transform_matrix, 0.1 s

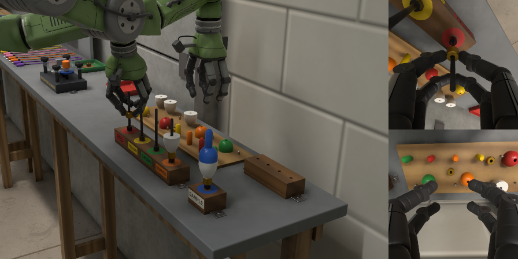R 595 0 126, 0 0 -100, 0 100 0, 42, tips 18 -29 147, 18 29 147, -18 29 147, -18 -29 147. L 447 107 85, 18 19 -97, -71 71 1, 13, tips 18 13 147, 18 -16 147, -18 -7 144, -18 7 144. Base. Camera -74 -1001 500, 50 79 -36, 85 -53 2
right matrix: -1.000 0.002 0.002 0.595 0.002 1.000 0.000 0.000 -0.002 0.000 -1.000 0.126; gripper: 0.042; thumb: 0.018 -0.029 0.147; index: 0.018 0.029 0.147; middle: -0.018 0.029 0.147; ring: -0.018 -0.029 0.147
left matrix: -0.685 -0.706 0.180 0.447 -0.681 0.708 0.187 0.107 -0.260 0.005 -0.966 0.085; gripper: 0.013; thumb: 0.018 0.013 0.147; index: 0.018 -0.016 0.147; middle: -0.018 -0.007 0.144; ring: -0.018 0.007 0.144
base: 0.000 0.000 0.000

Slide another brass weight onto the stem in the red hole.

right index: 0.018 0.030 0.147; middle: -0.018 0.029 0.146; ring: -0.018 -0.029 0.146
left matrix: -0.685 -0.705 0.184 0.447 -0.681 0.709 0.185 0.107 -0.261 0.001 -0.965 0.067; gripper: 0.001; thumb: 0.018 0.011 0.146; index: 0.018 -0.013 0.146; middle: -0.018 -0.006 0.144; ring: -0.018 0.006 0.144
